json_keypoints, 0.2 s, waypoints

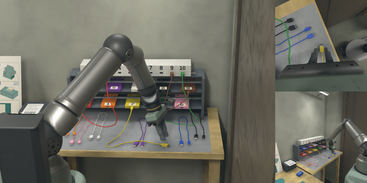R 524 -343 47, -10 -31 -95, -95 31 0, 23. Camera -1127 -412 978, 91 9 -40, 9 -100 -3
{"arm": {"points": [536.4, -305.6, 160.6, 544.6, -349.4, 47.1, 503.5, -335.8, 47.1]}}

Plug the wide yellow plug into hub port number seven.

{"arm": {"points": [536.3, -305.8, 157.1, 544.8, -349.7, 43.6, 503.6, -336.2, 43.6]}}
